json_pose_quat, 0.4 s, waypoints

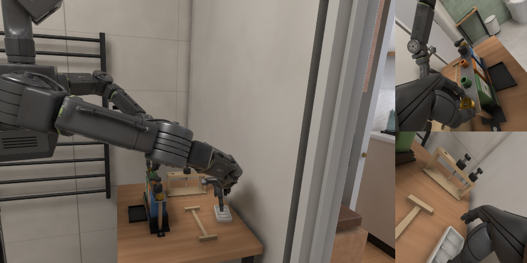R 632 -105 56, 8 2 -100, 38 92 5, 81, tips 13 -10 103, 20 89 104, 5 90 105, -8 34 55, -18 33 50. L 444 118 131, 0 1 -100, -24 97 1, 15, tips 20 -25 104, 20 -56 106, 5 -48 104, -8 -35 48, -18 -34 44. Base. Camera 156 -821 517, 45 86 -23, 89 -45 4
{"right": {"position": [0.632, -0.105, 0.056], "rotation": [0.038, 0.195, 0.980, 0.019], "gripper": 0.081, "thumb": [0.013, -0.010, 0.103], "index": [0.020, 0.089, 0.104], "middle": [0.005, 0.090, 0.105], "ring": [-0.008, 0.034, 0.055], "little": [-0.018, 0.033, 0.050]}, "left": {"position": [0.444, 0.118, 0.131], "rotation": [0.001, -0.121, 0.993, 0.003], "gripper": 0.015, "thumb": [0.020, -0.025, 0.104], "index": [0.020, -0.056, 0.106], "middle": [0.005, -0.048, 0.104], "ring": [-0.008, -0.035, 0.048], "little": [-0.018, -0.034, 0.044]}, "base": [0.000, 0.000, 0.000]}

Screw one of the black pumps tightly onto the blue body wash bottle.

{"right": {"index": [0.020, 0.090, 0.104], "little": [-0.017, 0.033, 0.050]}, "left": {"position": [0.444, 0.116, 0.131], "rotation": [0.003, 0.065, 0.998, 0.000], "gripper": 0.001, "thumb": [0.011, -0.050, 0.094], "index": [0.018, -0.039, 0.100], "middle": [0.005, -0.045, 0.102], "ring": [-0.009, -0.036, 0.047], "little": [-0.018, -0.035, 0.043]}}
